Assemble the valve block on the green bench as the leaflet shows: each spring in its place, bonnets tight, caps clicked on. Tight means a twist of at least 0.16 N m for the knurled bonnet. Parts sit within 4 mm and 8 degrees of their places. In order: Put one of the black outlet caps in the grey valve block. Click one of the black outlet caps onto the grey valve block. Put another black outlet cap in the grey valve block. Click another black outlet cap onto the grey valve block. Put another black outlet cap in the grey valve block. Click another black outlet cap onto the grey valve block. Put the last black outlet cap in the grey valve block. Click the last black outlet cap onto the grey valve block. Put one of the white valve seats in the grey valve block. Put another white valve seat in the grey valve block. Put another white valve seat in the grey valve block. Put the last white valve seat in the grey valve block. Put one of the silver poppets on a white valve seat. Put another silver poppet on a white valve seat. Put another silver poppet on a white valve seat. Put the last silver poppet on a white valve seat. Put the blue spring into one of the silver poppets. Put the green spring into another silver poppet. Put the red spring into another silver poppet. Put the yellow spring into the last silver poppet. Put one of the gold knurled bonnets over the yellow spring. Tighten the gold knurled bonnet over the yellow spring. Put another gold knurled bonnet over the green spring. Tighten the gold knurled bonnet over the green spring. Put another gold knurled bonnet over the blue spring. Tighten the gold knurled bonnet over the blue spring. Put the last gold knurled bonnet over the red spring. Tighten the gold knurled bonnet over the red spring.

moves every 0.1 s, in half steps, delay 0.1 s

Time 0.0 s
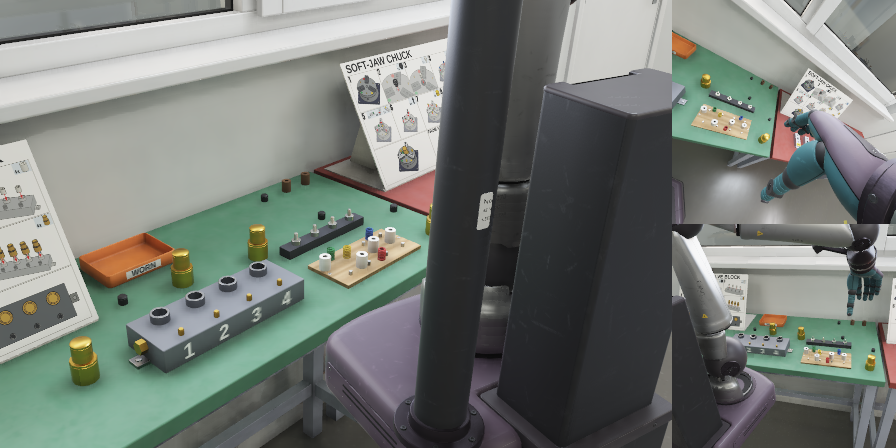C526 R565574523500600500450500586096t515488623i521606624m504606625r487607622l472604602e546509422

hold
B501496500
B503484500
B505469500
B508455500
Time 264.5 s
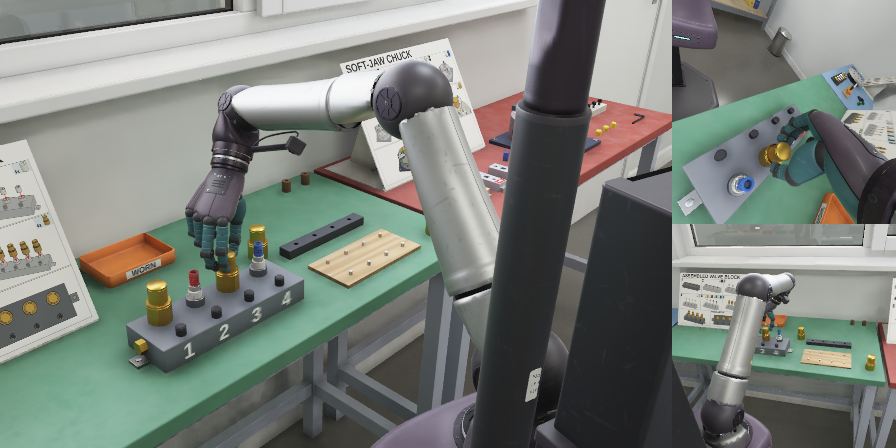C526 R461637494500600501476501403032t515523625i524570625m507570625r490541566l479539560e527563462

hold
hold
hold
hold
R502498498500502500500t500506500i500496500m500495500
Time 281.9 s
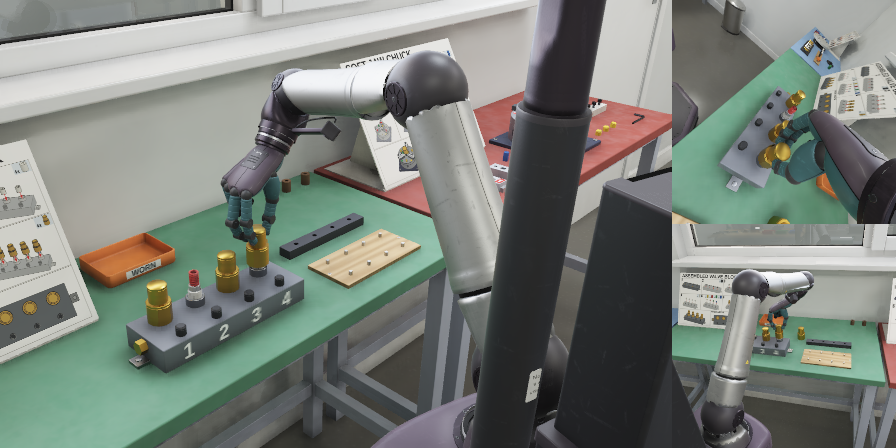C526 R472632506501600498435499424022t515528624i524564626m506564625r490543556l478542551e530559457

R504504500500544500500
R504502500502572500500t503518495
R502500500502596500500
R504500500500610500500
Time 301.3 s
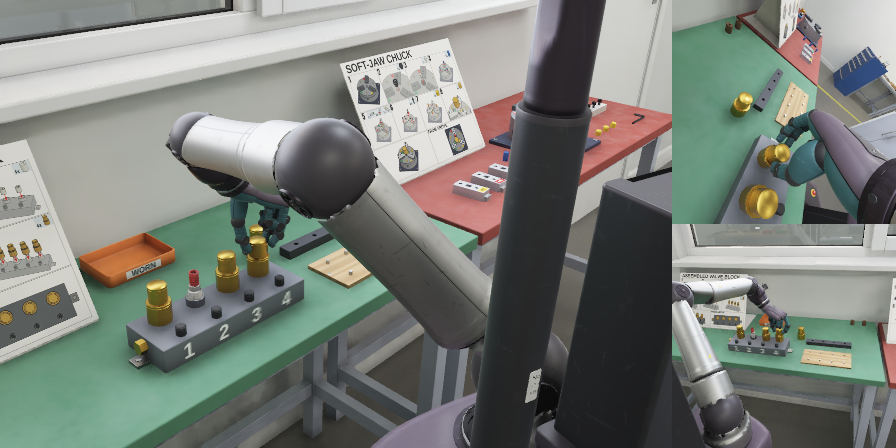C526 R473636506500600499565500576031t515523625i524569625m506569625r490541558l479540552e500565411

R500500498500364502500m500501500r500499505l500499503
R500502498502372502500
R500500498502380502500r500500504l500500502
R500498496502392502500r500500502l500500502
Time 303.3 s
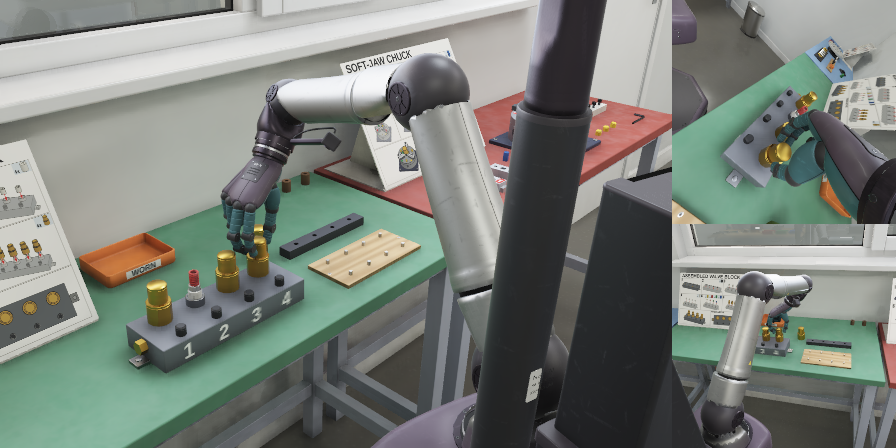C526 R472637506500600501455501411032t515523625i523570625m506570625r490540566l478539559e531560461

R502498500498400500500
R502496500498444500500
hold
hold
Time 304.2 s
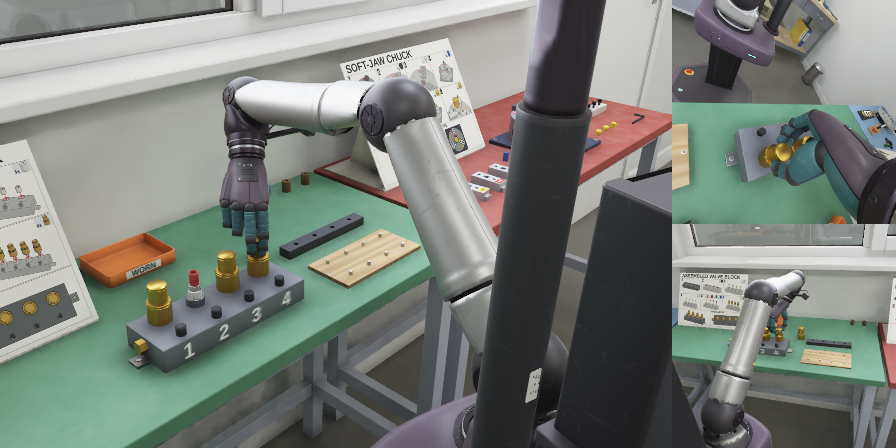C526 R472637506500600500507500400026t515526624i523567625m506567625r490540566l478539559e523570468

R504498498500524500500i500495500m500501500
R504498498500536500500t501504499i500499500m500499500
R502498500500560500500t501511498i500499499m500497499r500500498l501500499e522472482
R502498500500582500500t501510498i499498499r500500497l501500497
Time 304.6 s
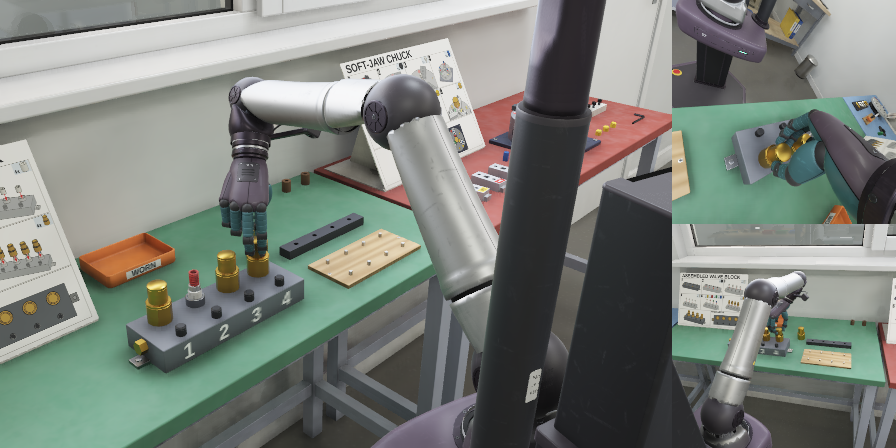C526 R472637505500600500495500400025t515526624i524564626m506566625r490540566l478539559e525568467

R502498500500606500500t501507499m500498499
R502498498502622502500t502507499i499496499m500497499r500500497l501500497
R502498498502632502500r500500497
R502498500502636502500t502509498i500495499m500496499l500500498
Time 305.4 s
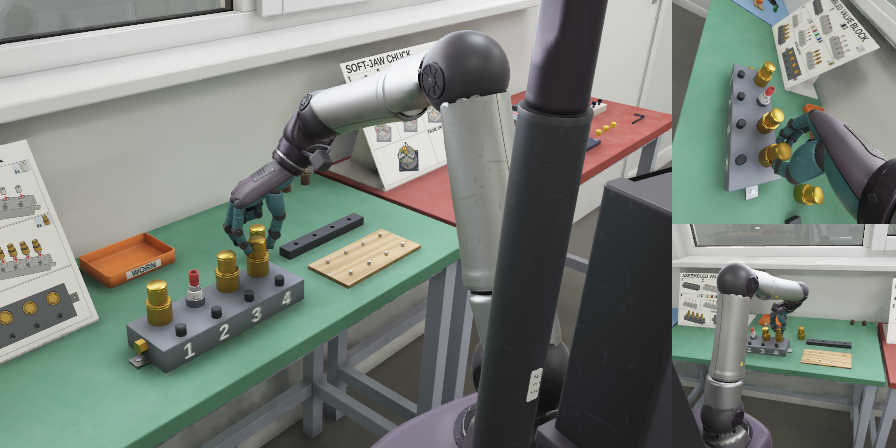C526 R472637506501600500403500475022t514528624i524564625m506565625r490540560l479539554e540550444

R504498500502612500500
R504498500502596500500r499501499l500501499
R502498500502584500500
R502498500502578500500e478498448
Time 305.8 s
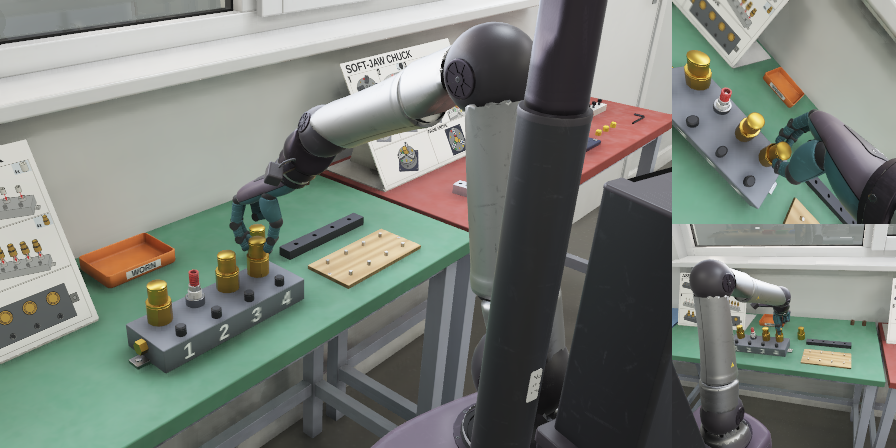C526 R472637505501600499414501551021t515529624i525565625m506565625r490541557l479541552e543545430

R502498500502578500500r500501499l500501499
R502498498502578500500
R502498500502580500500
R502498500500590500500
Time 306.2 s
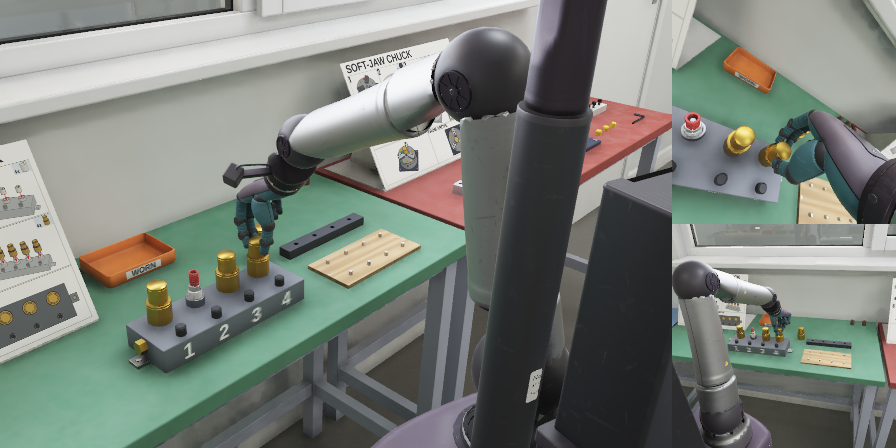C526 R472637505500600499446501584021t515529624i525565625m506565625r490542556l478542551e538545422

R502498500500606500500
R502498500502620500500
R502498500502630498500e360572452
R502496500502634500500
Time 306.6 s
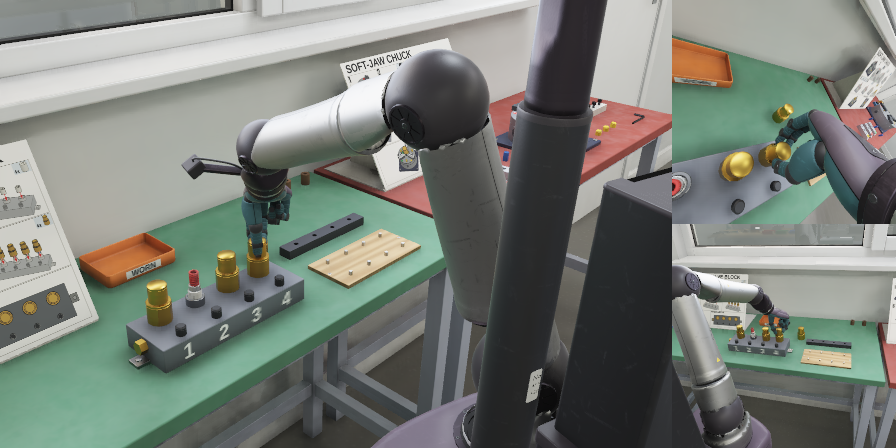C526 R472637505500600499501501600021t515529624i525565625m506565625r490542556l478542551e524550413

R502498500502636500500
R504498500500638500500
R504498500500638500500
R504498500498638500500
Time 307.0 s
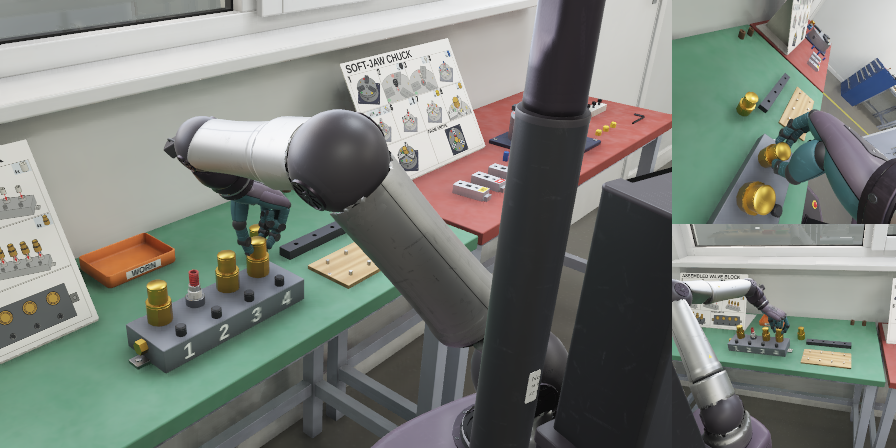C526 R472637505500600501572500569021t515528624i525564625m506564625r490542556l478542551e501565411

R504500500498636500500
R504500500496612500500
R504498500496570500500
R504498500
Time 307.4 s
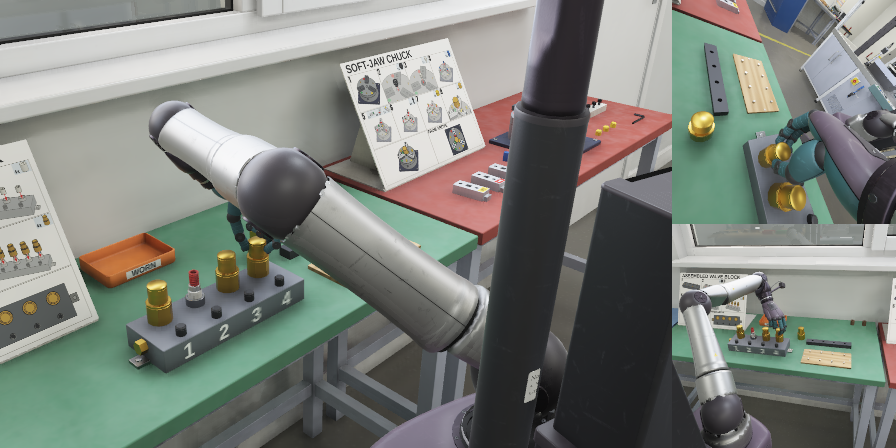C526 R472637505501600501600499498021t515528624i525564625m506564625r490542556l478542551e488580426

hold
hold
hold
R504498500498484504500t501507498i499497499m500498499
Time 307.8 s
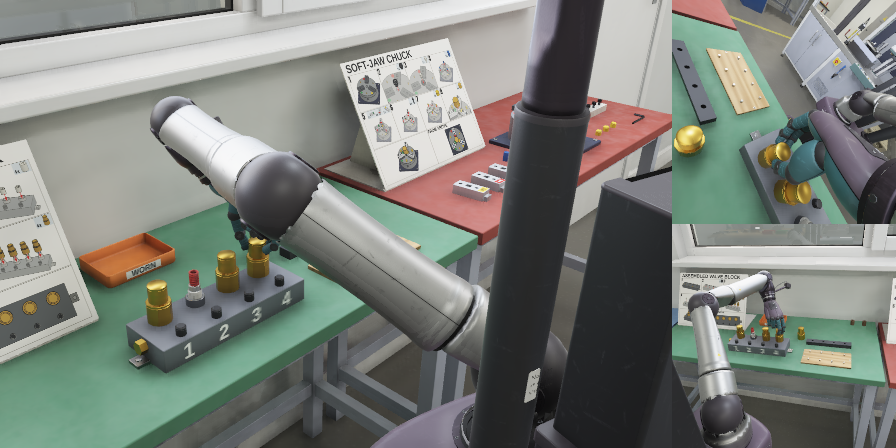C526 R472637505501600500599499484021t515528624i525564625m506564625r490542556l478542551e487582430

R504498500498466504500t499500500i500500501m500499500
R504498500500428504500t500498500i500502500m500502500
R504498500500396502500t499496500i500504500m500505500
R502498500500374500500t500497500
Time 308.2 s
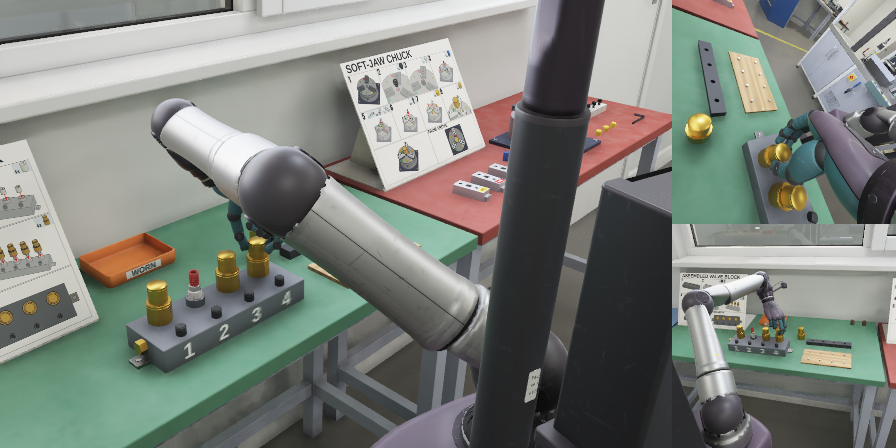C526 R472637506500600500600500509025t515525625i524565625m506565625r490542556l478542551e489579426

R502498500500364500500i500503500
R500500500500362500500i500502500m500502500r500500503l500498503
R500500498500362500500r500499504l500499503
R500500498502362500500i499501500r500497504l501498506
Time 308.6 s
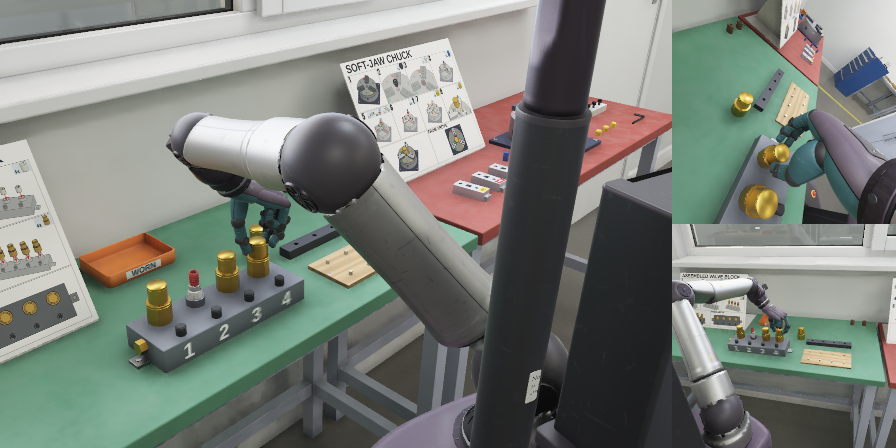C526 R473637506500600499564501577032t515523625i524569625m506570625r490542558l478541552e501564412

R500500498502362500500t500501500r500499505l501499503
R500500498500370502500r500500504l500500502
R502500498500382502500r500501503l500500502
R502498498500394504500r500500502
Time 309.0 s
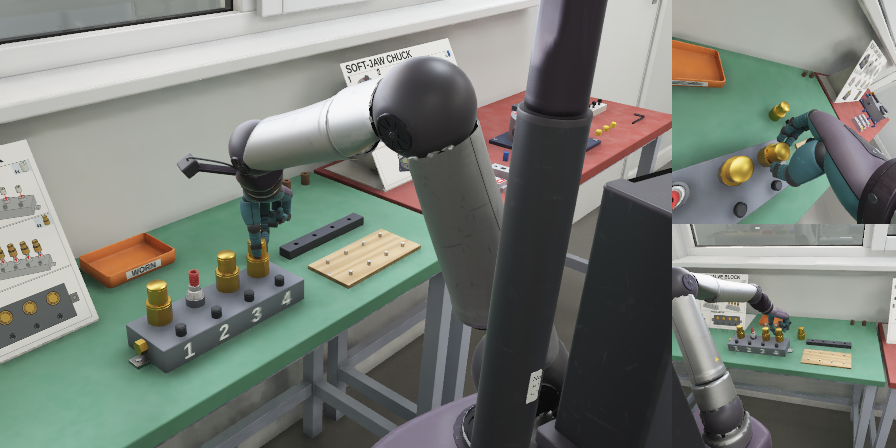C526 R473637506501600499491501600032t515523625i524570625m506570625r490540563l478540556e524550413

R502496498502406504500r500500502
R502494500502414504500l500500502
R502494500502418502500r500500501
R502494502502420502500l501500501
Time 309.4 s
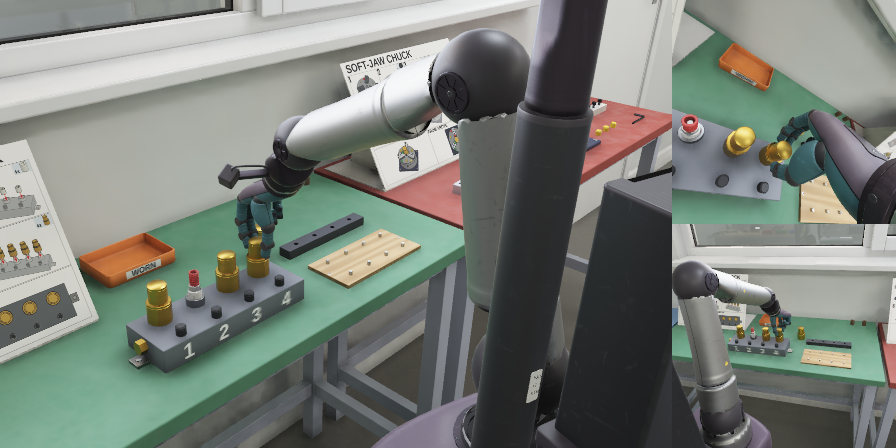C526 R473638505501600499440502580032t515523625i523570625m506570625r490541566l478539559e539546423

R500494500500418504500
R500494502500416504500
R500494500500404504500e496512560
R500494500500388504500
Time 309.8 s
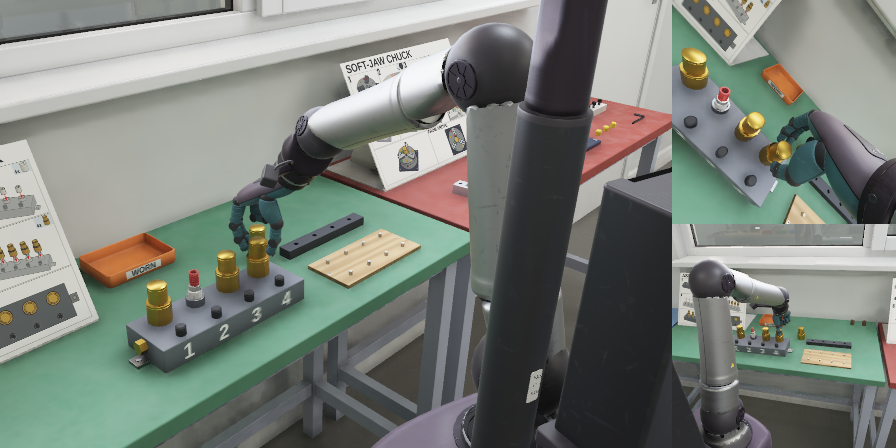C526 R473637505502600500410502543032t515523625i523570625m506570625r490540566l479540559e543546431

R500496500500374504500
R500496502498366504500
R502496502498362504500
R502496502498362502500
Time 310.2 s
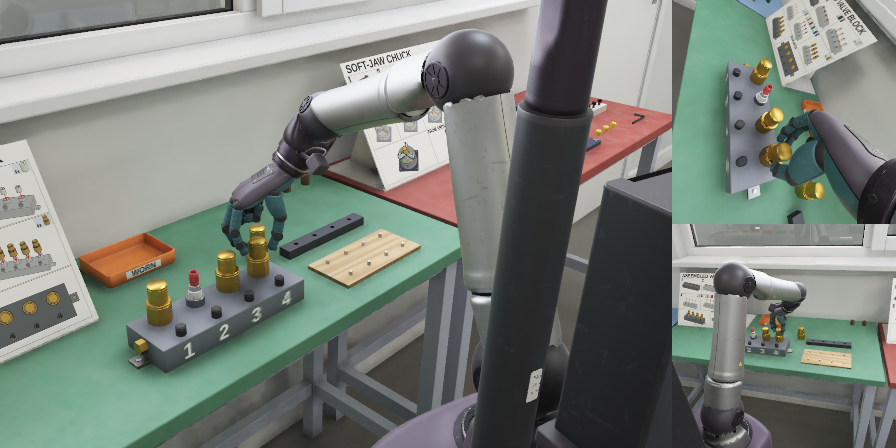C526 R472637505501600501404502471032t515523625i523570625m506570625r490540566l479540559e540550445

R504496500498362502500
R502498500498364500500e442574586
R502498500496392500500
R500498500498434500500
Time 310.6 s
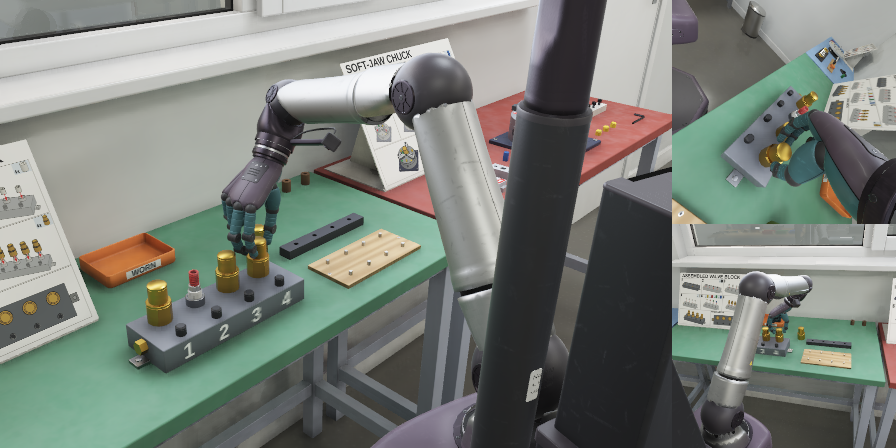C526 R472637506500600501455501411032t515523625i523570625m506570625r490540566l479540559e532560461

hold
hold
hold
hold
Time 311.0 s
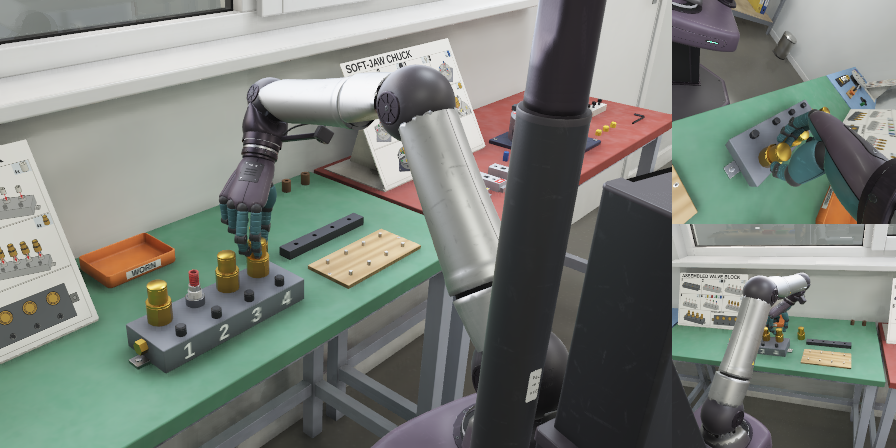C526 R472637506500600500473500404032t515523625i523570625m506570625r490540566l479540559e528565465

Rt500506500i500495500m500496500
R502498500500502500500
R502498500500506500500t500505500i500495500m500496500
R502498498500512500500t500500499i500499500m500496501
R504498498500524500500m500498500
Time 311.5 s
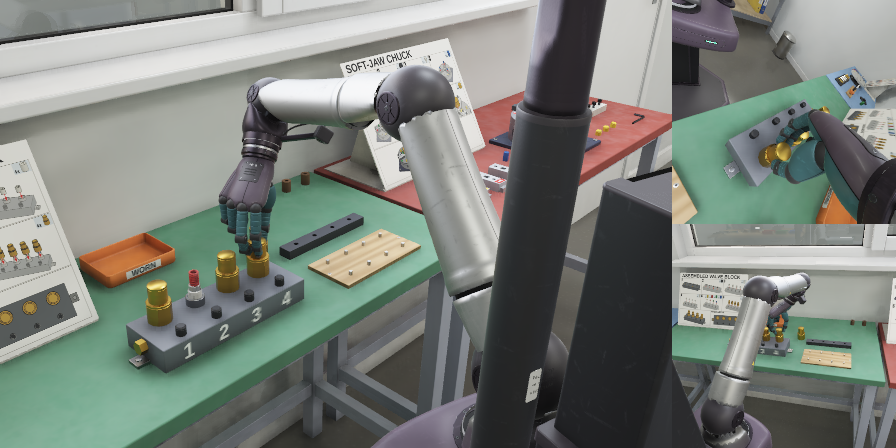C526 R472637506500600500472500404025t515527625i524566626m506567625r490540566l479540559e528565466

R504498498500536500500t500507498i500497499m500499499
R504498500500560502500t501513498i499495499m500498498r500500497l500500498
R502498500500580502500t501511498
R502498500500594502500m500496498r500500497l501500497
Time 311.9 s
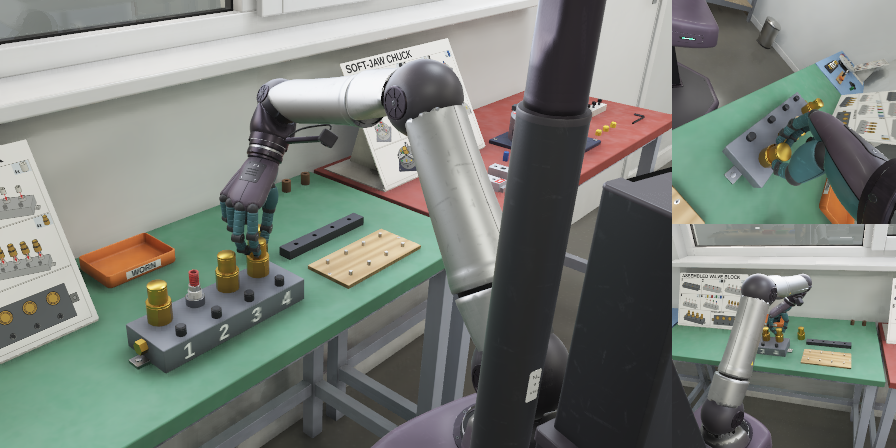C526 R472637506501600500454500411023t514528624i524565625m506566625r490540565l479540559e531562463

R502498498500598500500t503510498i499494498m500495498r500500497
R502498498500600500500r500500497l501500498e528454426
R502498500500600500500r500500497l500500498
R502498500502600500500t503512497m500495498r500500497l500500498
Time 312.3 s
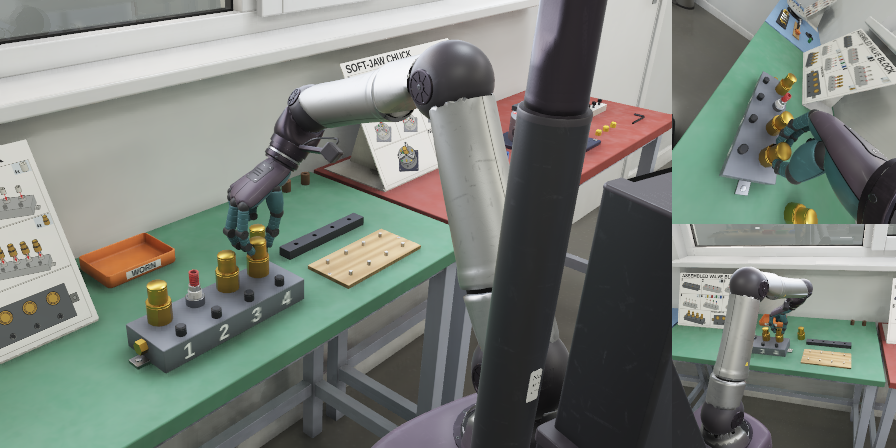C526 R472637506501600500413500450022t514528624i524565625m506566625r490540561l479540556e537554453

R502498500502594502500t503513497l500500498
R502498500502566502500r500501497l500501498
Rl500501498
R502498500500512500500t503512497i499493499
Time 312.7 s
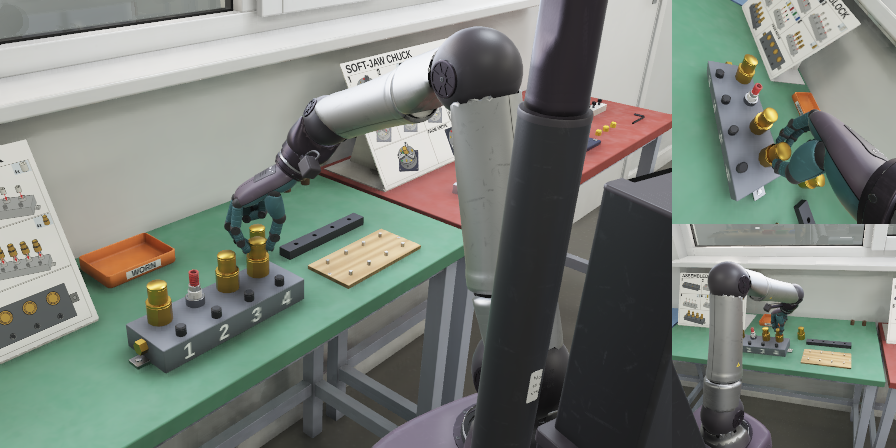C526 R472637505500600500400500503022t514529624i524565625m506566625r490540558l479540553e541548440

hold
Ri499493498r499501499l500501499
hold
R502498500502506500500t503518494i498490496m499492497r500502500
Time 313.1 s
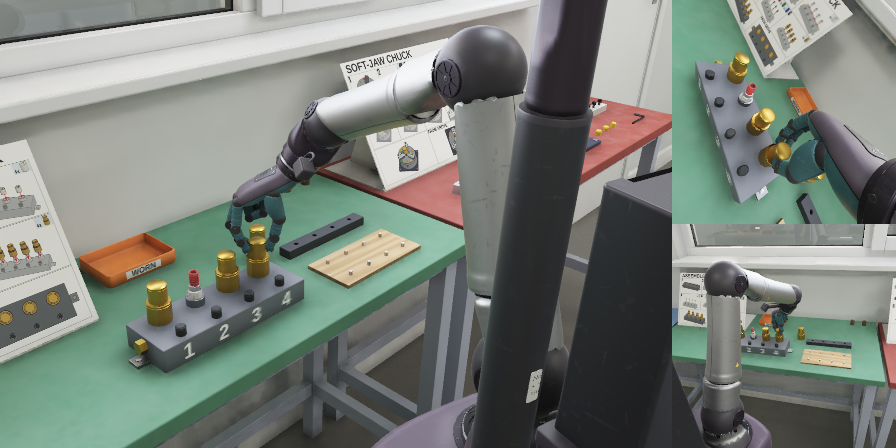C526 R472637506500600499400500508022t515529624i524565626m506566625r490541556l478541551e542548439

R502498500502516500500t504523492i498488496m499489496
R502498500502530500500t504524492r500501500
R502498500500544500500i498487496
R502498500500554500500
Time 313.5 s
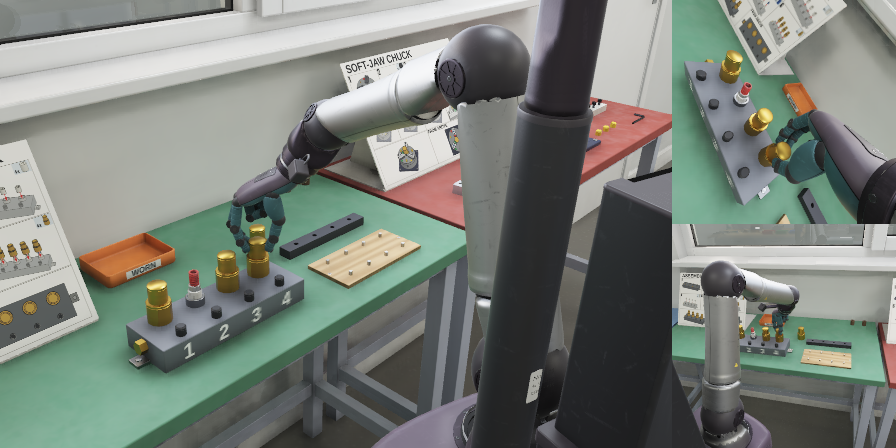C526 R472637506500600500402500519020t515529624i524565625m506564624r490543556l478542551e542547437

R502498500500560502500
R502498500500560502500
R502498498500560500500
R502498498500560500500
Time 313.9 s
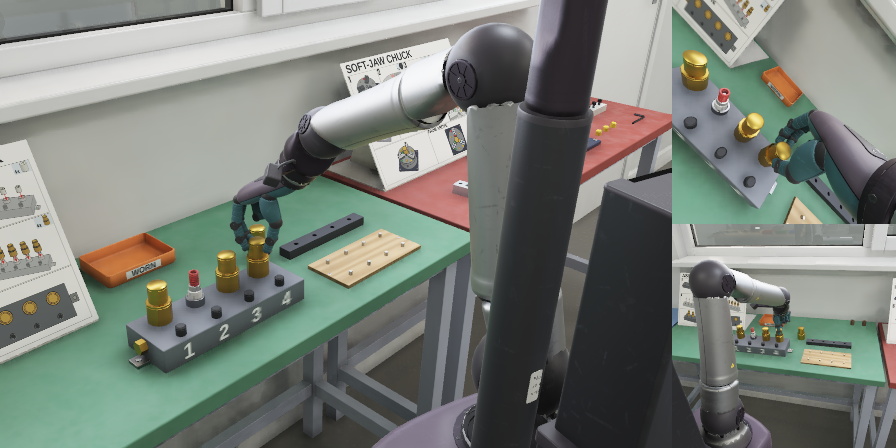C526 R472637505500600499414500551020t515529624i525564625m506564624r490543556l478542551e543546431

R502498500502562500500
R502498500502562500500
R502498500500562500500
R502498502500550500500t508523492
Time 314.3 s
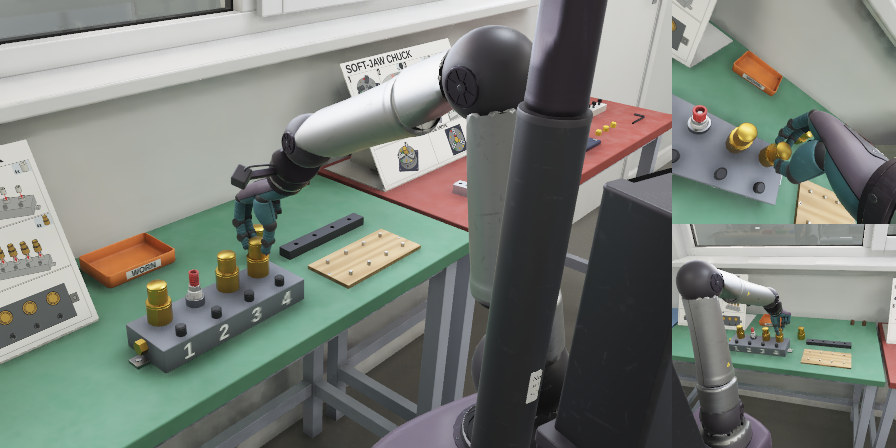C526 R472637505500600500437500578020t512530624i525563625m506565624r490543556l478542551e542545425

R504498502500532500500
R504498502t511524492m500489496
hold
Rt512524492i496488496
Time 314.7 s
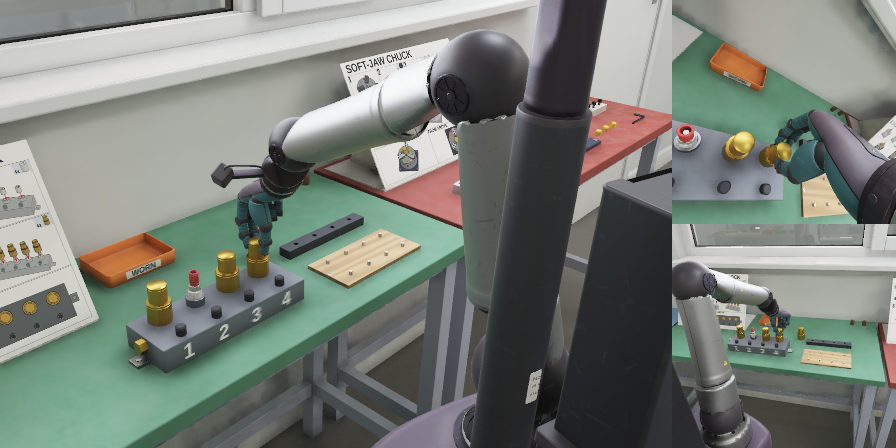C526 R472637505500600500452500588019t511530624i525563625m506565625r490543556l478542551e538546421

hold
Rt510519494i497491497m500492497
R504496502t503506499i500497499m500497499
Rt499499500i501501500m500501500
R504492502t500497500i501503500m500503500
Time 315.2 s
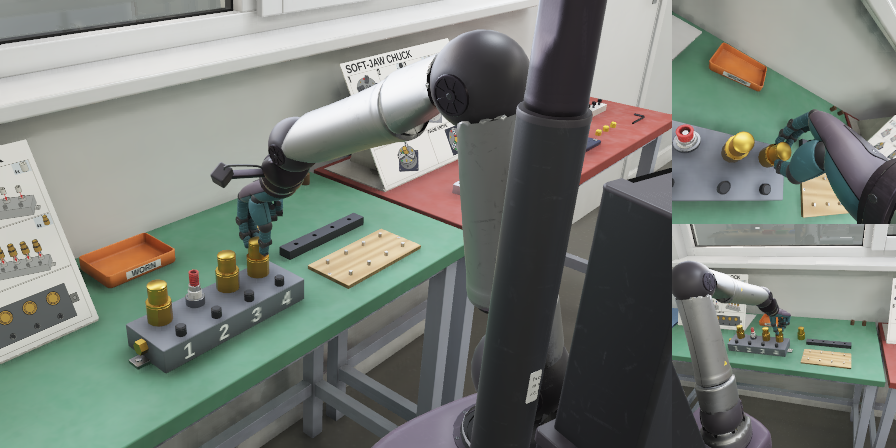C526 R472637505500600500452500588021t511529624i525564625m507565625r490543556l478542551e538546421

R502486500t500496500i500504500m500505500
R502480498t502493500i499507500m500507501r500499502l500499504
R502476498t503495500m500504500r500498506l500499503
R502482498t503497500i499503500r500499505l501498506
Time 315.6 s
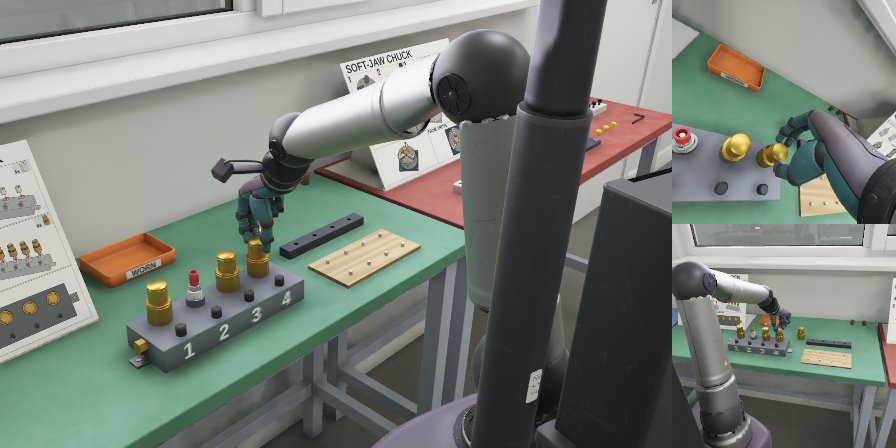C526 R472635506500600500452500588031t512524624i525569625m507571625r490543557l478541552e539545421

Rl500499503
Rt501500500i499500500r500500502l500500503
Rr500500502l500500502
Rm500500501r500500502
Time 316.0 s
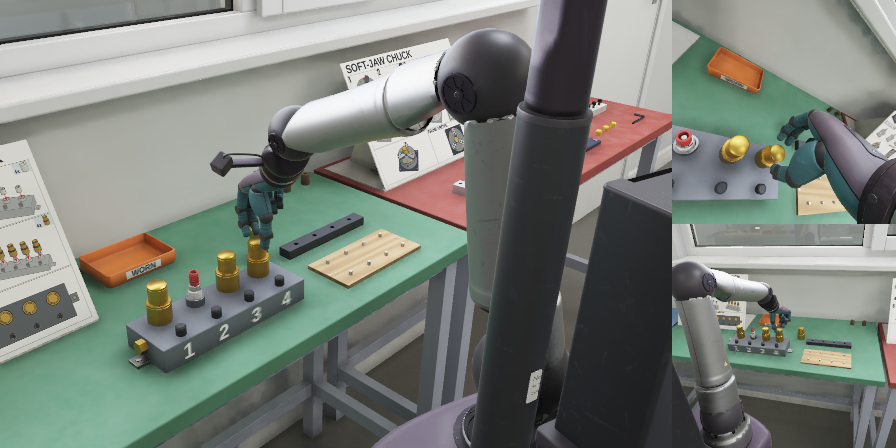C526 R472633506500600500452500588037t514521624i524572625m507572625r490541563l478540558e540545421

Rr500500502
R502492502t501498500i500502500m500502500l501500501
R502480506r500499501
R500474526500490500500t500498500i500502500m500502500r500499501
R498476554500472500500
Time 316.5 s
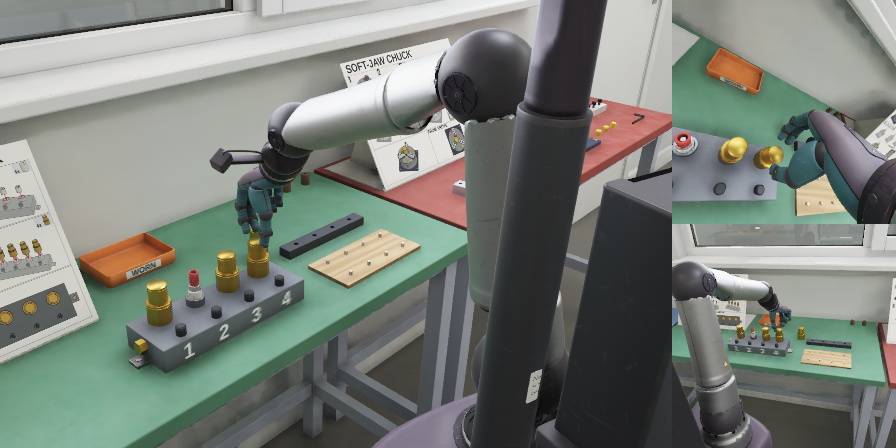C526 R472631506500600500452500588040t515519624i524574625m507574625r490541565l479539559e540545421

R494486582500454500500
R494496594500440500500
R494504598500430502500e476526606
R494514602500424504500
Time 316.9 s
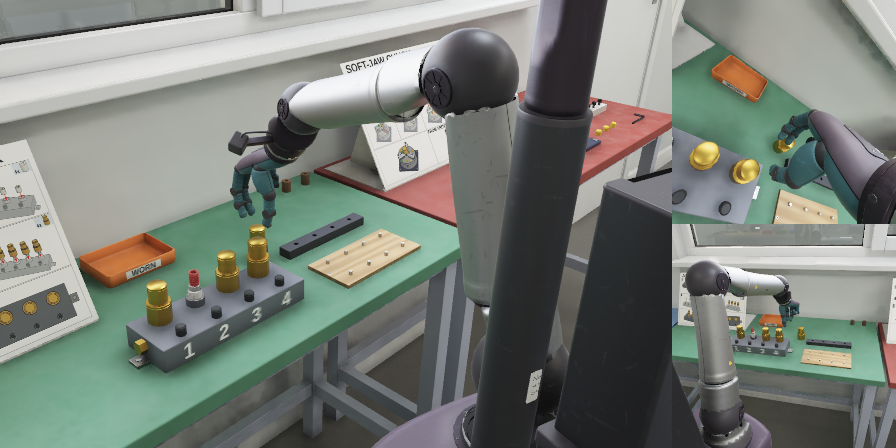C526 R471629519502600499431502572041t515519624i524575625m507575625r490540566l479539559e537547430

R492526602500426504500
R494540584502442504500
R496544556502462504500
R500534526500480502500
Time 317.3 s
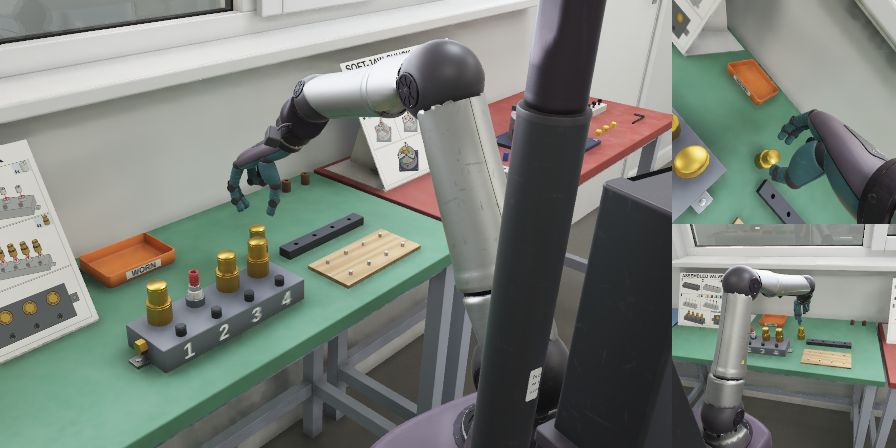C526 R469633534501600500409501542041t515519624i524575625m507575625r490540566l479539559e533554451

R502520510
R502510502
hold
hold
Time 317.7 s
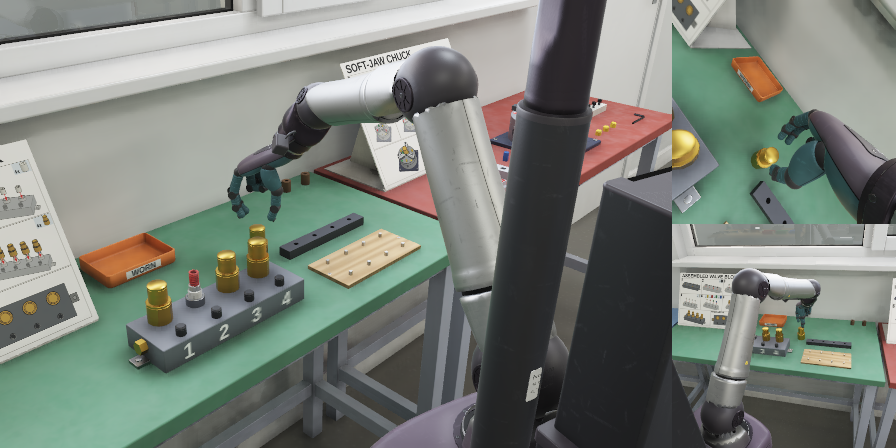C526 R469638538500600500406500534041t515519624i524575625m507575625r490540566l479539559e533557457

hold
R502500498
R502508498
R502520498
R502532498
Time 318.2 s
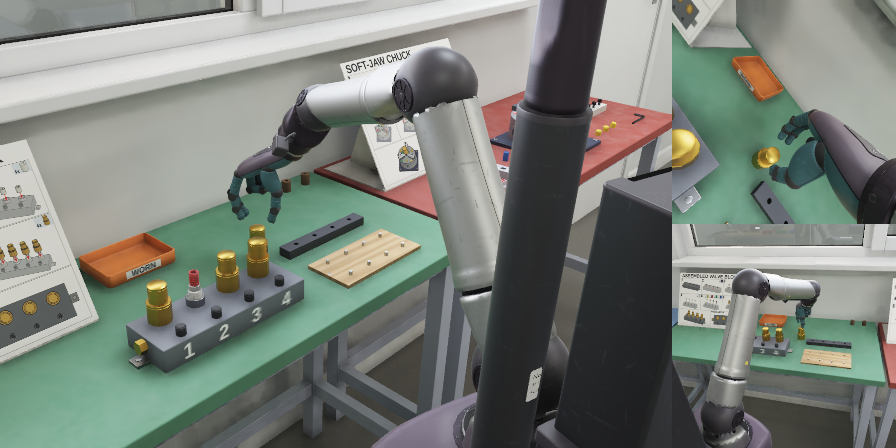C526 R469639538500600500406500534041t515519624i524575625m507575625r490540566l479539559e533558457

R500538498
R500534498
R502528498
R502518500
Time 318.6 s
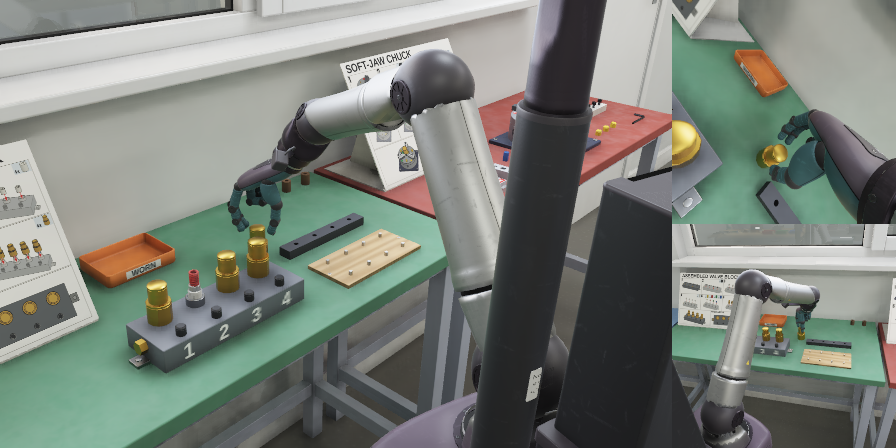C526 R469645537500600500406500534041t515519624i524575625m507575625r490540566l479539559e532559459

hold
R502500500
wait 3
Rt500506500i500495500m500495500
hold
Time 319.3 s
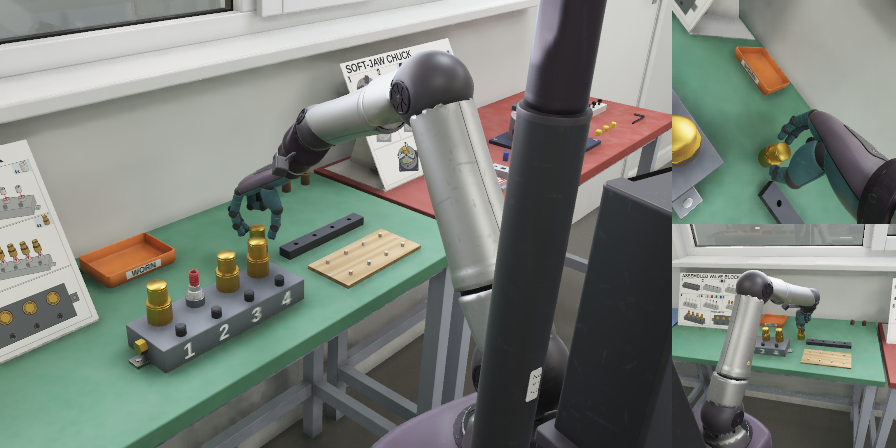C526 R469647537500600500406500534041t515519624i524575625m507575625r490540566l479539559e532559460

Rt500505500i500495500m500495500
Rt500504500i500495500m500495500
Rt500504500i500495500m500495500
Rt500504500i500495500m500495500
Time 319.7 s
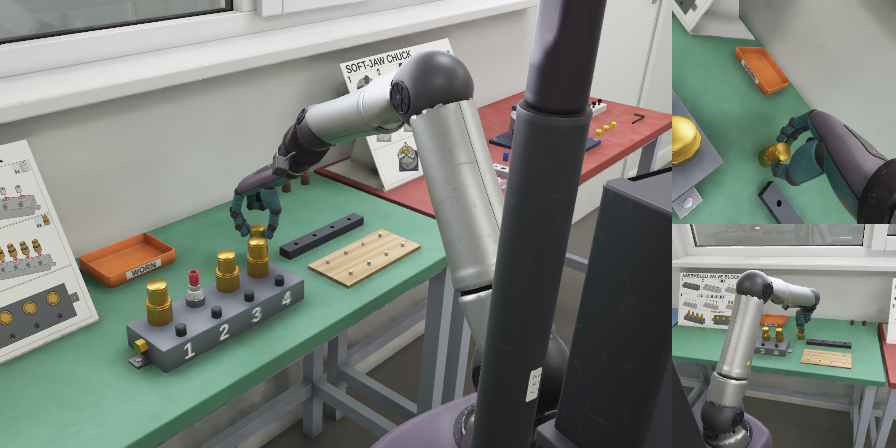C526 R469647537500600500406500534028t515525624i524568625m507568625r490540566l479539559e532559460

Rt500499500i500495500m500494500
Rt500503499i500498499m500498499
Rt501511498i499497499m500496498r500500498l500500499
Rt502519495i499495498m499494497r500500497l500500497
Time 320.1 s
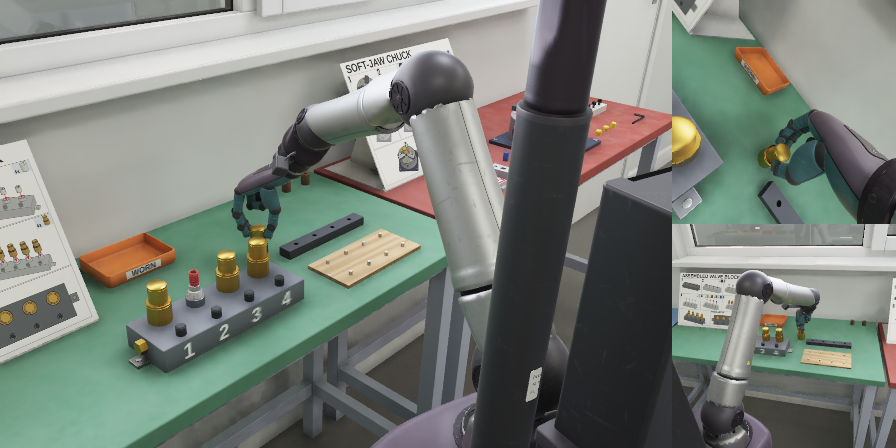C526 R469647538500600500406500534024t515525625i524564626m507564626r490540566l479539559e532559460

Rt502519495i499493498m499493497r500500497
R500492498t501518495i499491498m499491497r500500497l501500498
R500484498r500500497l501501498
R500466498r500500497l501501498
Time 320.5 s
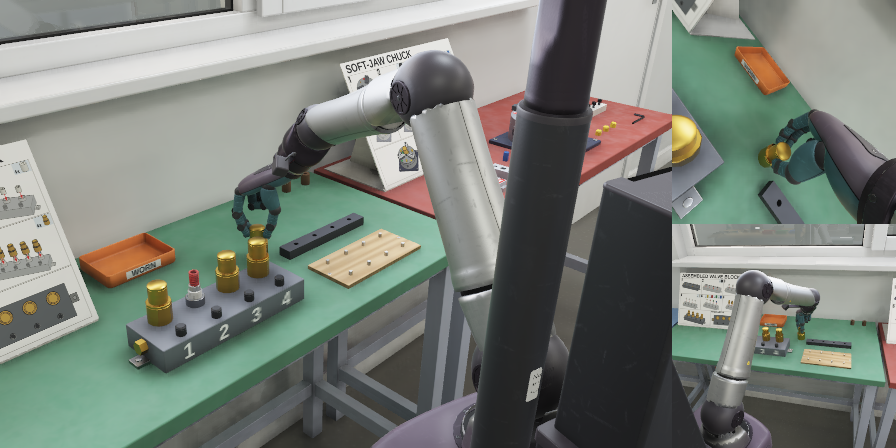C526 R469647537500600500406500534021t515528624i524565625m506564625r490540562l479540556e532559460

R500448496502498500500i498491497r500500497l500500498
R496426484500484500500r500501497l500500498
R492412466500466500500
R482406440500444500500r500501498l500501498
